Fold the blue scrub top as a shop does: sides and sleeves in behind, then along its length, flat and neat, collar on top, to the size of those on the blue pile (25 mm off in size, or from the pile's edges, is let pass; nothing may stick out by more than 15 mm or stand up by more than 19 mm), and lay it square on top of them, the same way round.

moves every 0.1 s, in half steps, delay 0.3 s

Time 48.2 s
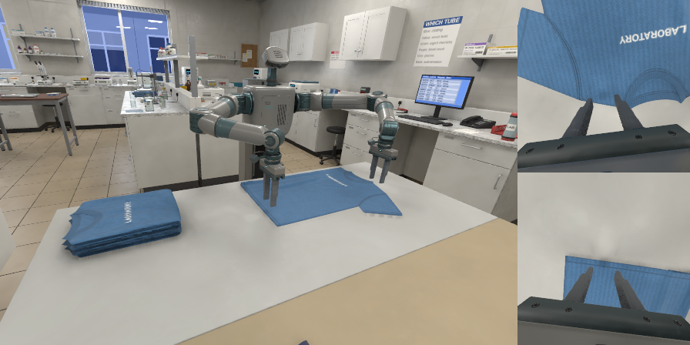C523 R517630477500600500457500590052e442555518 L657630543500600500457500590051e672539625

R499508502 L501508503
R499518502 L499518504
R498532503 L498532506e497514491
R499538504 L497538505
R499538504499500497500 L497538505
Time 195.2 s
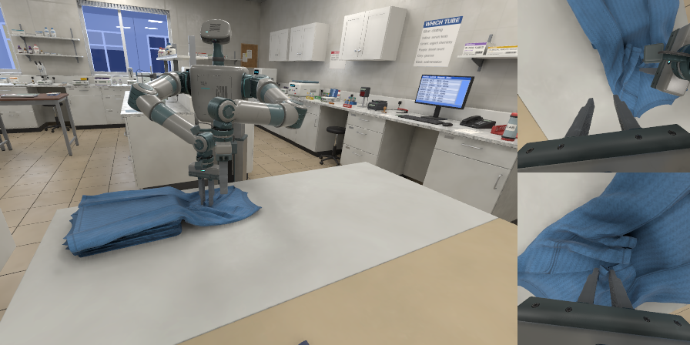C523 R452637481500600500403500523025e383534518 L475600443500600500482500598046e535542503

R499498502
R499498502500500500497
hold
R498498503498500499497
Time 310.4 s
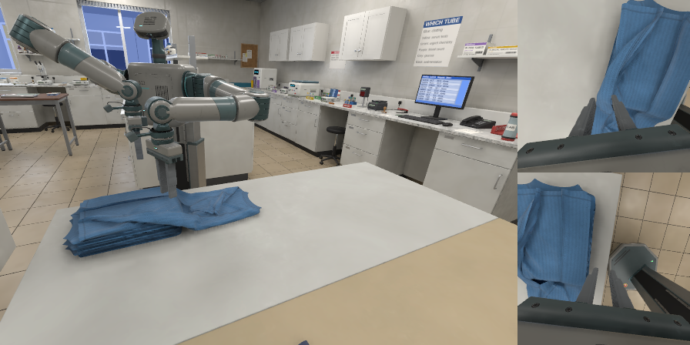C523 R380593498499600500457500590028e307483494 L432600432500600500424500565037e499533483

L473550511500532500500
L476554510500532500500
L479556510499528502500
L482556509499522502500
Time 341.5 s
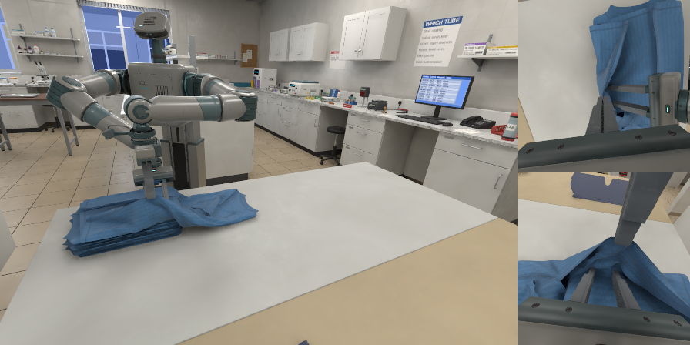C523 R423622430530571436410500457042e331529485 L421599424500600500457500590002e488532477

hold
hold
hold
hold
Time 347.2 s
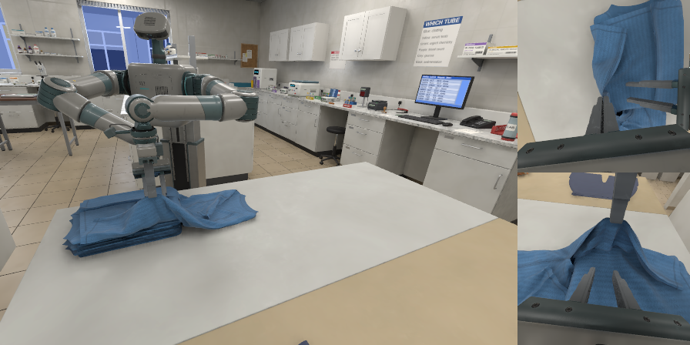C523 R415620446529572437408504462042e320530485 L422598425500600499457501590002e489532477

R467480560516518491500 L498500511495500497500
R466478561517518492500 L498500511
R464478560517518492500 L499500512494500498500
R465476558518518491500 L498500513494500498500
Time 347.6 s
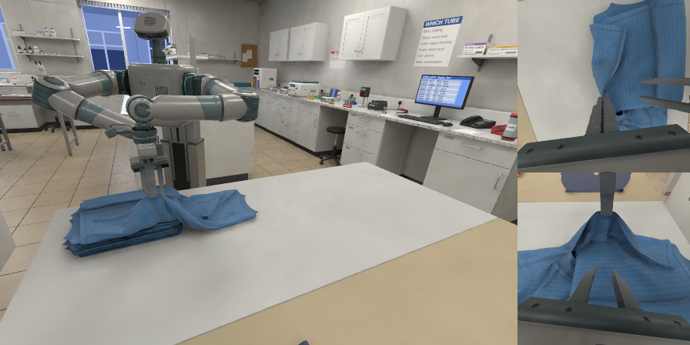C523 R410617454527576441405512471042e315529485 L422598426502600497457503590002e490532478

R465476556520524492500 L497502515494500498500
R465474556524528492500 L497502515495500497500
R463474555526532494500 L498502518495500497500
R463472555529534493500 L498504518493500496500
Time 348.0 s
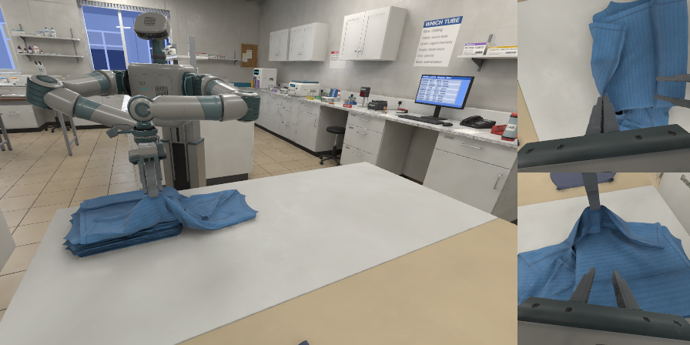C523 R404614464525580446403519483042e309528485 L422599427503600494457507590002e491533478

R463470555529536493500 L495504521492500497500
R461468553529538493500 L494506523492500497500
R461468551529538493500 L495506525492500497500
R462470549529536493500e472488503 L495508525493500496500
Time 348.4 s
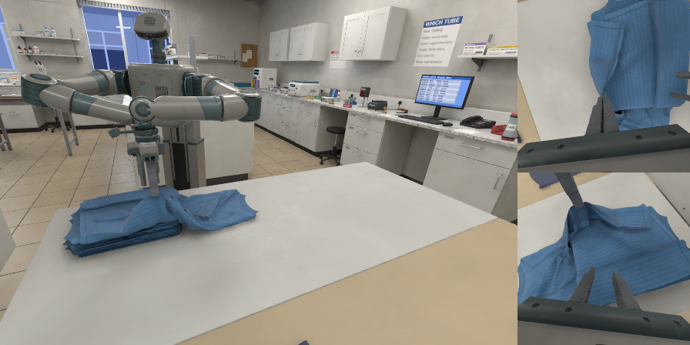C523 R399610471521586453403524501042e307527485 L422600429504600491457510590002e492533479

R464472543528536495500 L496508524493500496500
R465472541528536495500 L495510525493500496500
R467474538524538497500 L496512527492500497500
R465476537523538499500 L495514528492500497500
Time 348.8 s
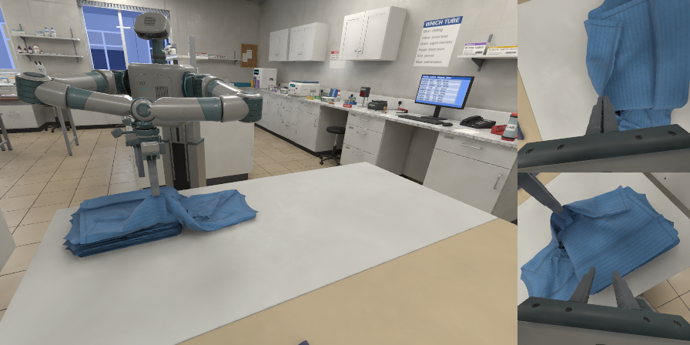C523 R392605480515592465407526528042e301525486 L421601433506599487457515589002e493534480

R466476532522538500500 L495516528492500497500
R465476530521538502500 L494518530493500496500
R465478527521538502500 L494520530493500496500
R466480525521538502500 L494522530493500496500
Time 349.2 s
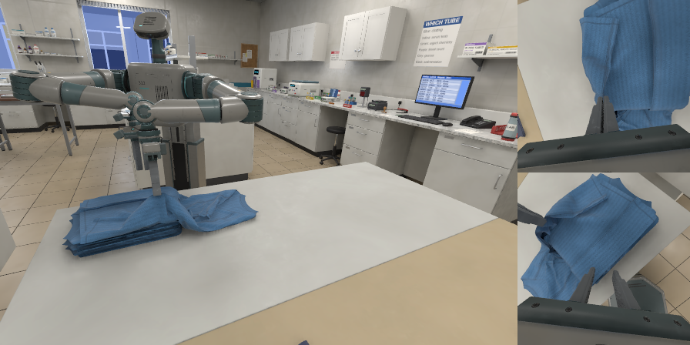C523 R387601486511596475416522550042e297524487 L420604437508598482458519589002e494535480

R469482525521536502500 L496524531493500496500
R471482521518534502500 L495524528492500497500
R476484518516532501500 L495522528492500497500
R478488514513528502500 L495520525
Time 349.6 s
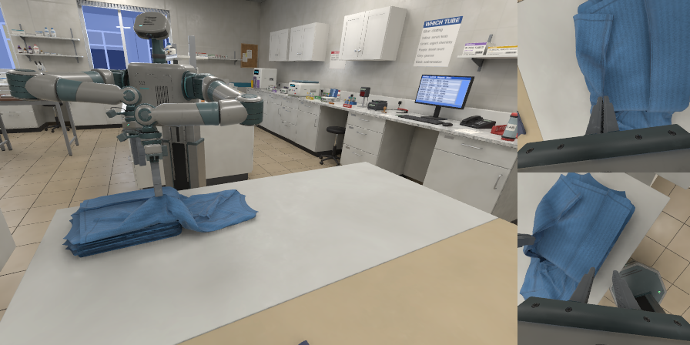C523 R382598490506598484427516567042e295523487 L420607441510597479458523588002e494537480

R481490514511524502500 L495520525495500497500
R482490512508518503500 L495522525495500497500
R485490512506516502500 L496522524495500497500
R486492510506514502500 L497520522494500498500
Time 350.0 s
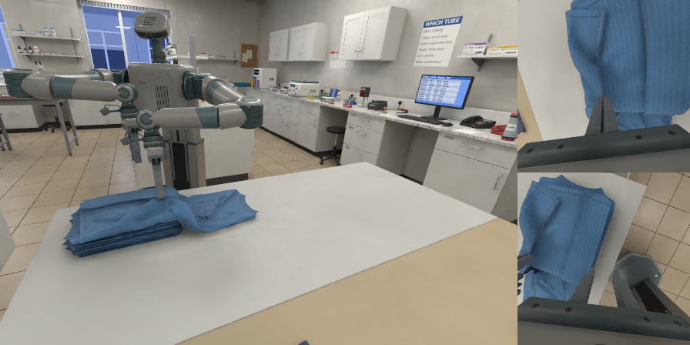C523 R378595493503600493442507581042e292523488 L419611446512596475459528587002e494540481

R489492509506514502500 L495520521494500498500
R490494508506514502500 L495520521495500497500
R491494506505514503500 L494520520495500497500
R492496504503512502500 L496516517
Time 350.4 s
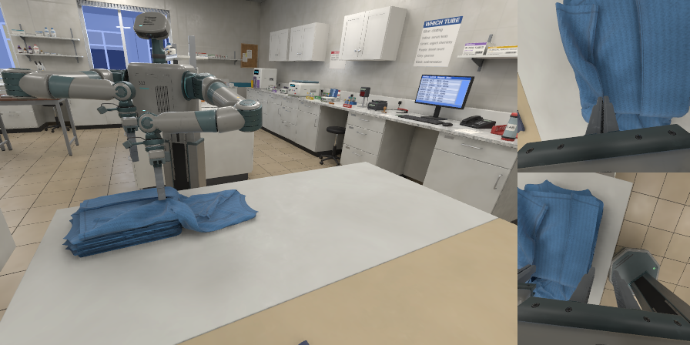C523 R376594495501600497450503587042e291522488 L419615449513595472459531586002e493543481

L497510512e495504497
L498504506498500499500
hold
hold
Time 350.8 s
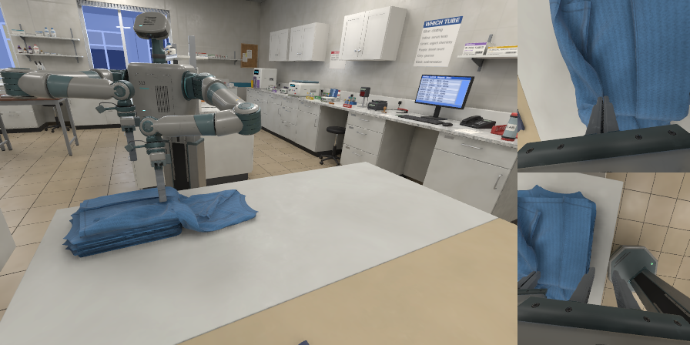C523 R375593495500600500457500590042e290522488 L418619452515594470459534585002e492545481

hold
hold
hold
hold
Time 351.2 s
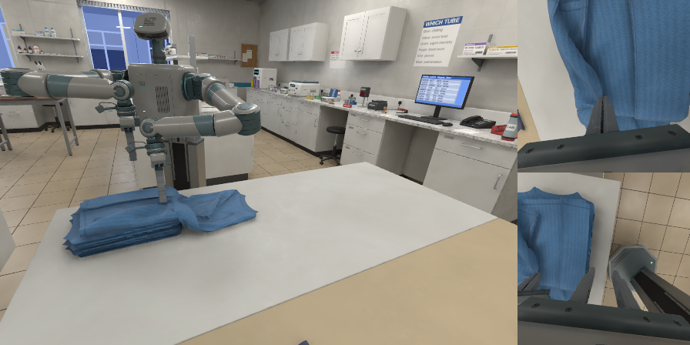C523 R374593495500600500457500590042e290522488 L418619452515594469460534585002e492545480

R485500494
R471500485
R456500475
R449498468
R443500459e443498519
R442500453
R441500448500500500500
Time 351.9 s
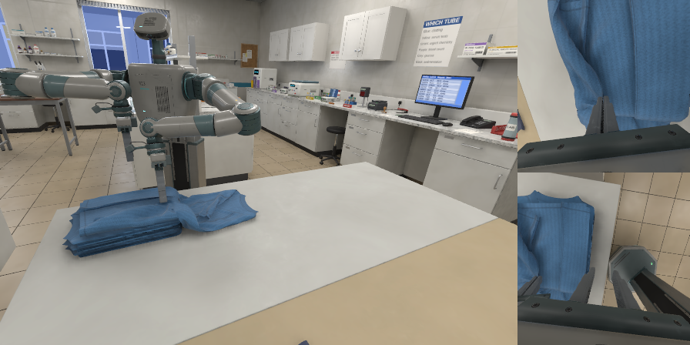C523 R370594492500600500457500590042e284522490 L418619452515594469460534585002e492545480

R442500443
R447502440
R451502437
R456504436
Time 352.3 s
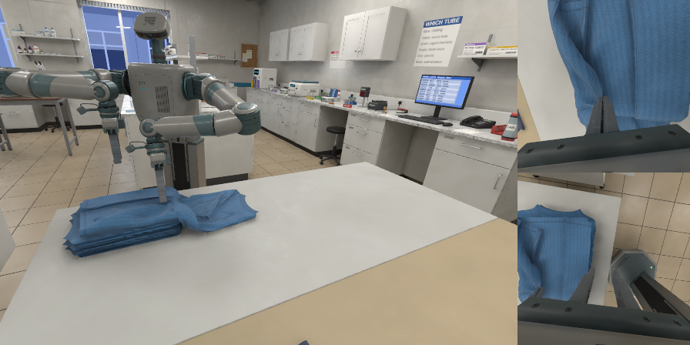C523 R361594484500600500457500590042e276522494 L418619452515594469460534585002e492544481

R465504435
R476508425
R485510415
R498514404
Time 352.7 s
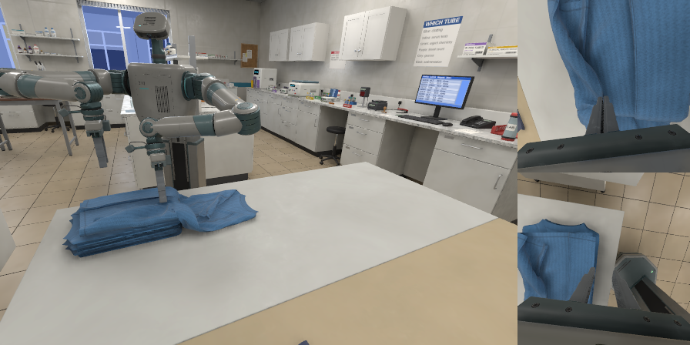C523 R354594475500600501457499590042e272523496 L418619452515594469460534585002e492544481

R506516398
R516518398
R524520400
R532524410
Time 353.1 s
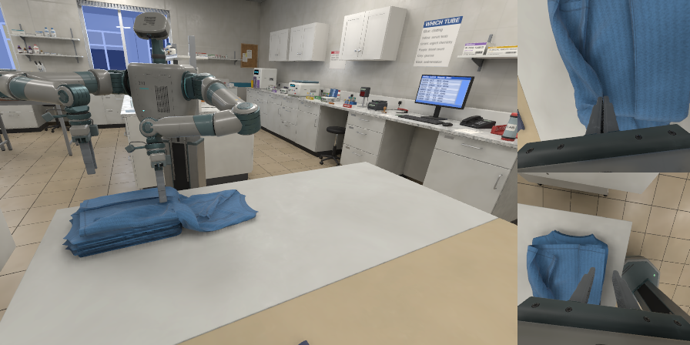C523 R351596462500600501457499590042e273524495 L418619452515594469460534585002e492544481

R537526421
R542528432
R543530440
R545532448
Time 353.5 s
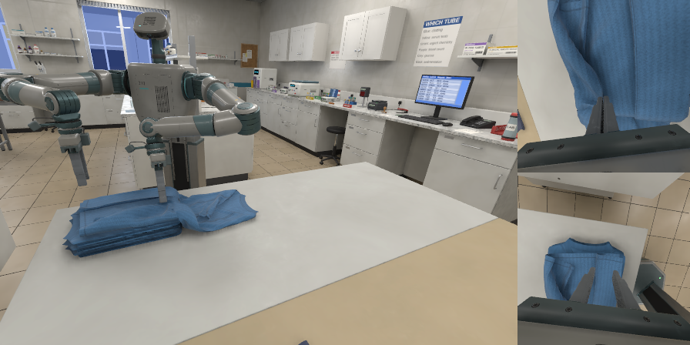C523 R355600443500600501457499590042e286528490 L418619452515594469460534585002e492544480

R545534455
R543534462
R540534469
R538530475
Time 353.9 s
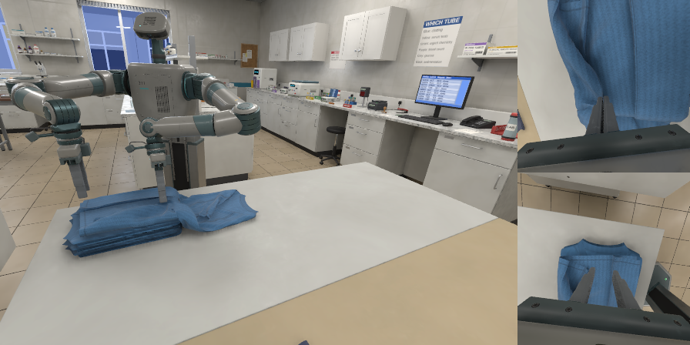C523 R362606433500600501457499590042e298531487 L418619452515594469460534585002e492544480

R532526481
R522516489
hold
hold
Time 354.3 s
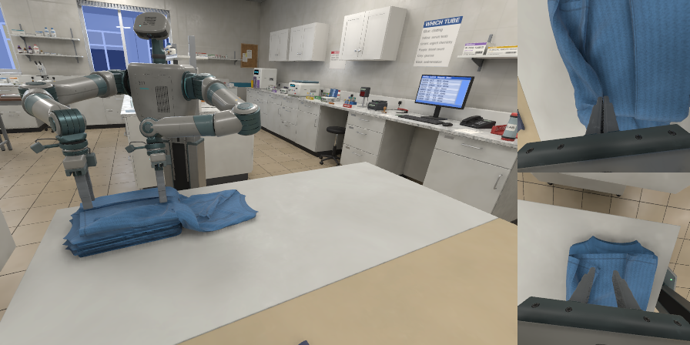C523 R368611428500600501457499590042e308535485 L418619452515594469460534585002e492544480

hold
hold
hold
R501498503500504500500
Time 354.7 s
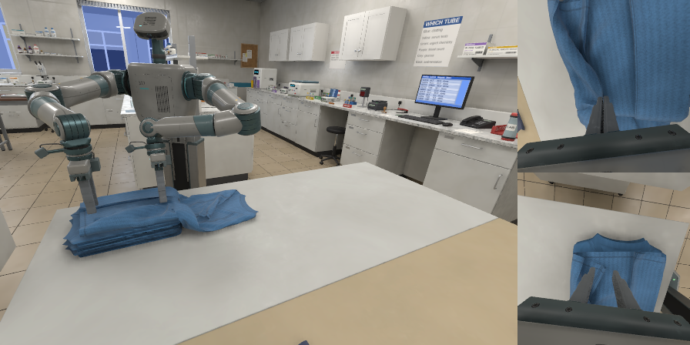C523 R371613426500600500457500590042e310535485 L418619452515594469460534585002e492544480

R505502503500508500500
R508506503500514500500
R509514504498518499500
R509522504498520499500
R509528504498522499500
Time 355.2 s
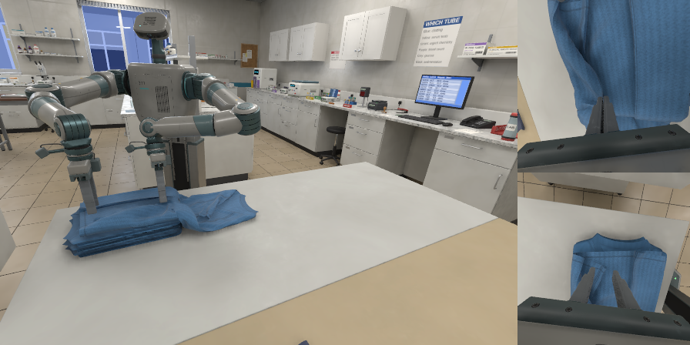C523 R371614426500600501461499592042e310536485 L418619452515594469460534585002e492544480

R508532503500520500500
R506534502500518500500
R506534502
R503532502
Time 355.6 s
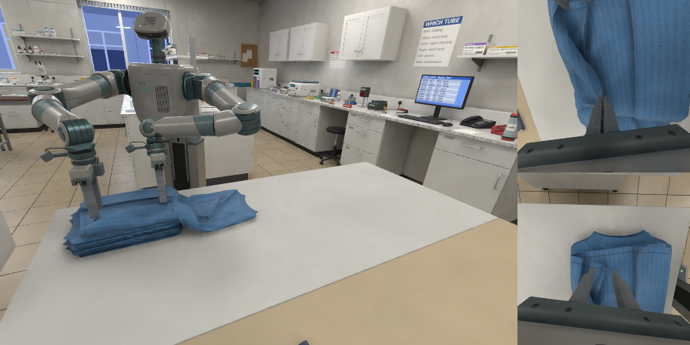C523 R373618426500600500472500596042e312538485 L418619452515594469460534585002e492544480

R501522503
hold
hold
hold
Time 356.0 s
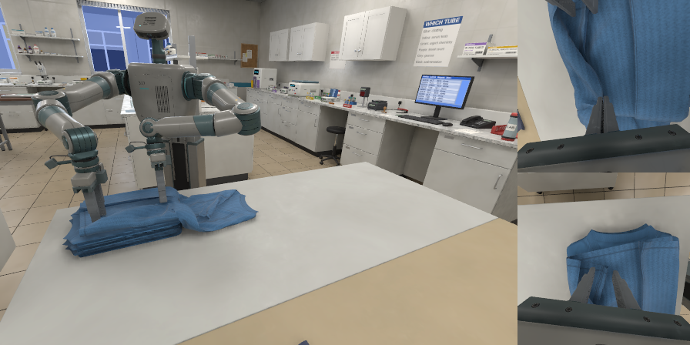C523 R374623426500600500476500597042e314542486 L418619452515594469460534585002e492544480

hold
hold
hold
R496498502
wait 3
R498498506500502500496
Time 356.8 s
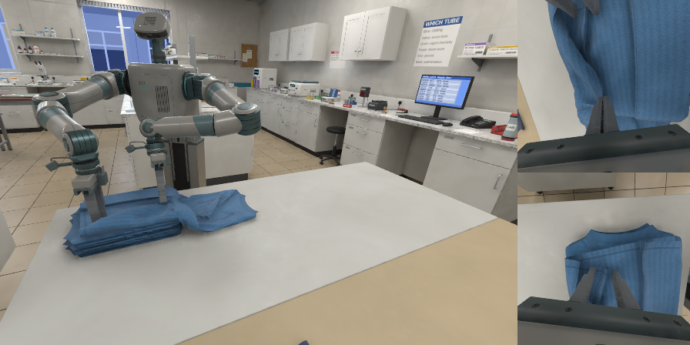C523 R374624426500600500476500597042e314542486 L418619452515594469460534585002e492544480

R497498508
R498498511500500500496
R498498511500500500500
R498498511500500500496
R498498511
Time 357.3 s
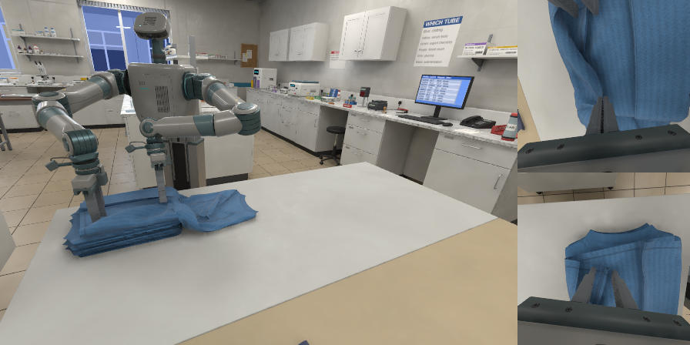C523 R374624427500600500477500597033e313542486 L418619452515594469460534585002e492544480

R497498508500500500496
hold
R498498503500500500496
hold
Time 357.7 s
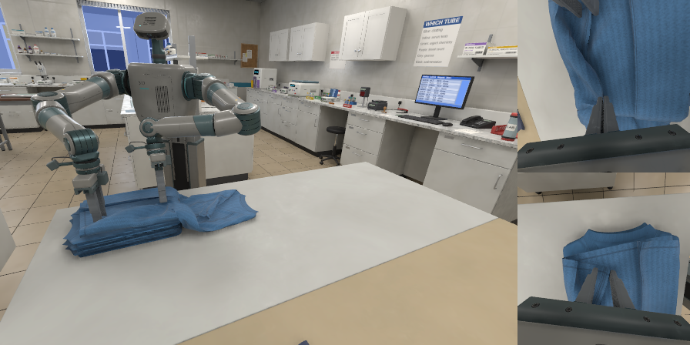C523 R374624428500600500477500597025e312542486 L418619452515594469460534585002e492544480

R499498504500500500496
hold
R499498504500500500496
hold
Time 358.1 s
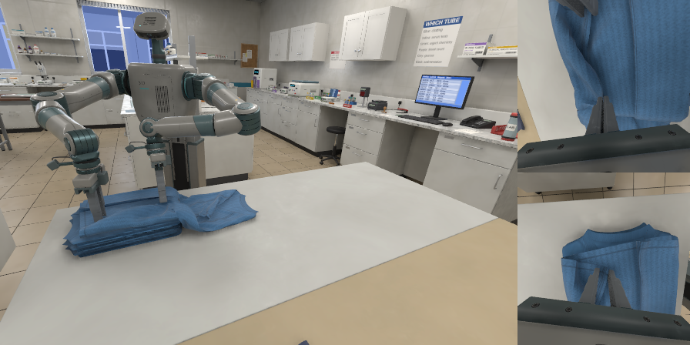C523 R373624428500600500477500597018e312542486 L418619452515594469460534585002e492544480

R498498503498500499497
hold
R498498503500500500497
hold
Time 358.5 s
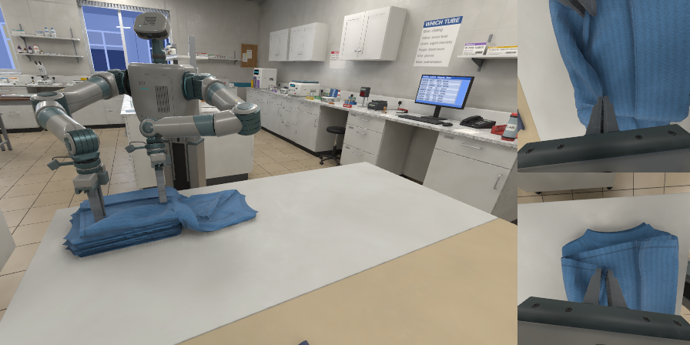C523 R374624428500600500477500597011e312542486 L418619452515594469460534585002e492544480

R499498502500500500497
hold
hold
hold
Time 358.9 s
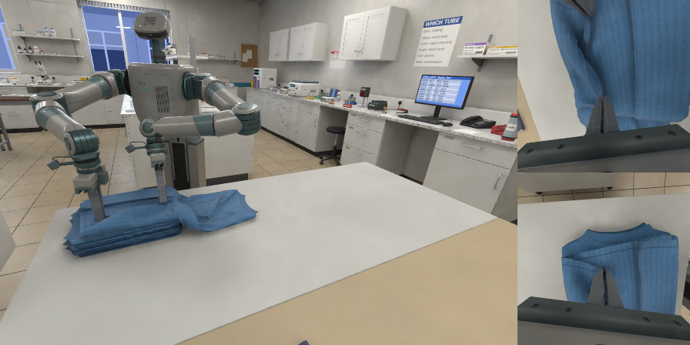C523 R373624428500600500477500597003e312542486 L418619452515594469460534585002e492544480

R497490501 L499496502
R496484499500498500506
R493476496500496500500 L500492500
R492472494500494500500 L500492500
R488470492500492500500 L501490498
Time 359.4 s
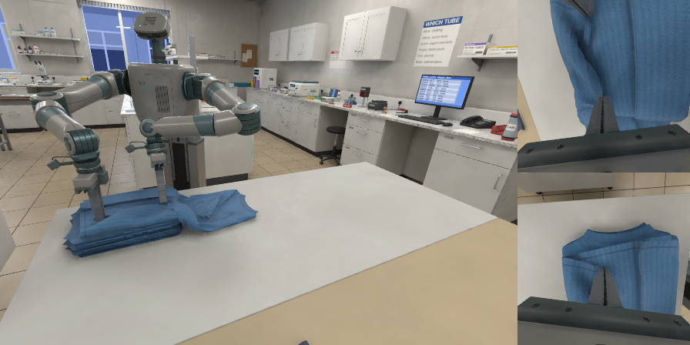C523 R373623428500600500477500597003e312541486 L418619452515594469460534585002e492544480

R487472491500490500500 L501490498
R484476492500488500500 L502490497
R481480492500488500500 L502490497
R480484491500486500500 L502490497
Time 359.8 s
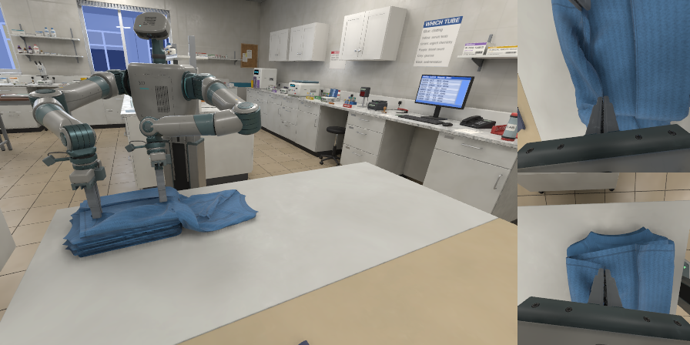C523 R372619427500600500473500596003e311539486 L419618451515594469460534585002e492544481

R480486491500486500500 L499490497
R480488491500484500500 L499490497
R480490491500486500500 L501490498
R481492492500488500500 L502492497
